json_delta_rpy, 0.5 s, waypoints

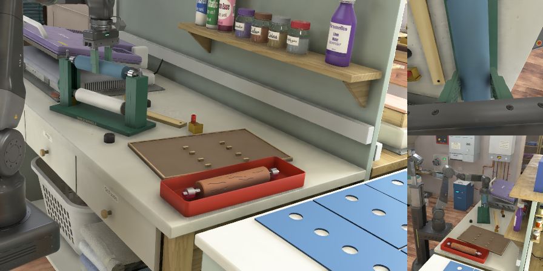R 499 171 168, 0 -2 -100, -98 -18 0, 43. Camera -444 -1162 570, 69 64 -35, 70 -71 7

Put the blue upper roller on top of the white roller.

{"arm": {"position": {"x": -0.2, "y": -1.0, "z": -9.5}, "rotation": {"roll": 1.0, "pitch": 0.3, "yaw": 0.0}, "grip": 0.30}}
